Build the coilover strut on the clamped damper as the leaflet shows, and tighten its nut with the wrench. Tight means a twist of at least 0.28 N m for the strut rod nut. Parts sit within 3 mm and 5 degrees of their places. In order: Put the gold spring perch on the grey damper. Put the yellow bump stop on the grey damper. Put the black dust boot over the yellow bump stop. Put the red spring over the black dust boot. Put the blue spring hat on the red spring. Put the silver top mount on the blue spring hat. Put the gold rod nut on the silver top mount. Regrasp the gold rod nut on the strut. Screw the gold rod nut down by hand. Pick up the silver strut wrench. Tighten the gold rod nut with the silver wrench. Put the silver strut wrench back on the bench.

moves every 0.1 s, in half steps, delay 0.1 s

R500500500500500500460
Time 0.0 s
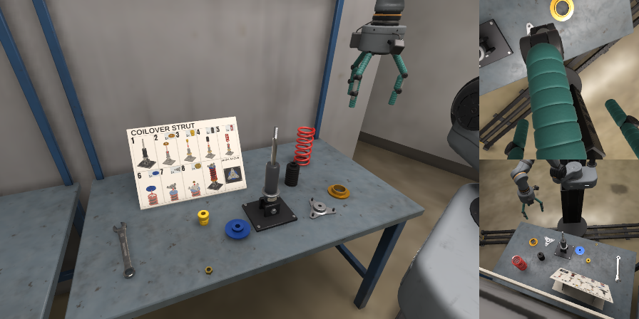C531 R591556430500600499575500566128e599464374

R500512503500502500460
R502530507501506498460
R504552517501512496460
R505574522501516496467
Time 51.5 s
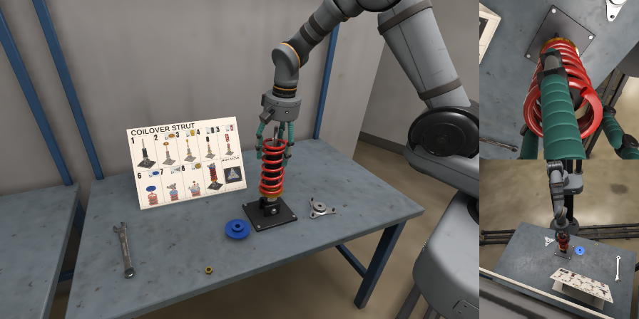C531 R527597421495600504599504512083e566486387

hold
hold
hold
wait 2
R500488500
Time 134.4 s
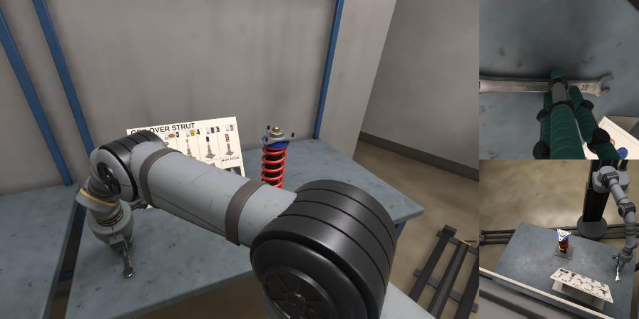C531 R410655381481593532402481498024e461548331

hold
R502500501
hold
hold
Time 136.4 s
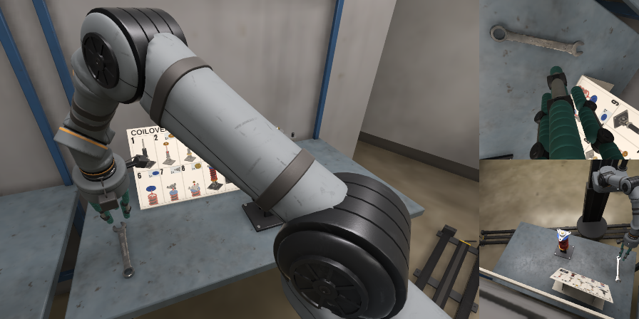C531 R419615373481593533402481498032e472508325

hold
hold
hold
hold
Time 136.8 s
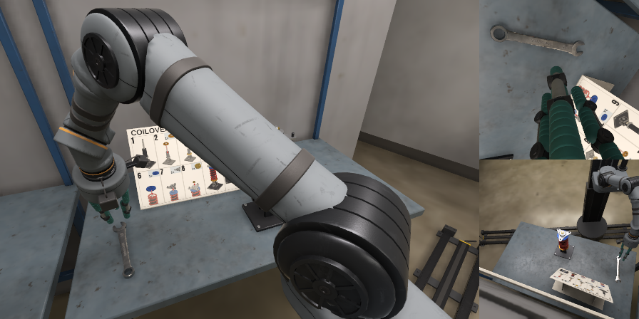C531 R419615373481593532402481498032e472508325

hold
hold
hold
hold
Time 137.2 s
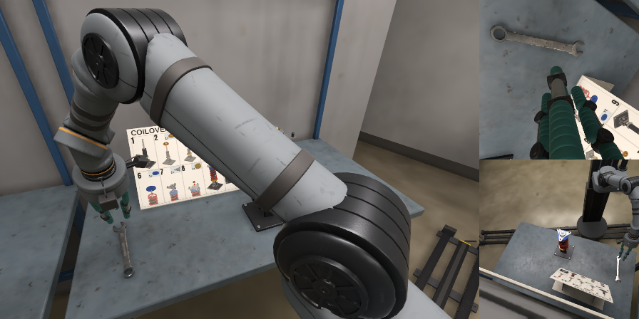C531 R419615373481593533402481498032e472508325

done
